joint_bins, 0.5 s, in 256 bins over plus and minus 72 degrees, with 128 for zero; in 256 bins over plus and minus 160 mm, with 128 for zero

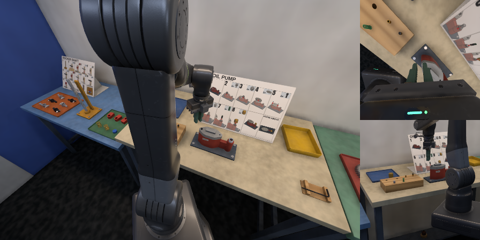R joints 28 15 101 0 64 139, 355 -227 1015, 0 0 -100, 23 -97 0, 14. Torso joints 432. Camera -90 -22 1477, 70 -18 -69, -25 -97 0

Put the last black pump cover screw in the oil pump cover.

118 130 128 127 127 61 32 128
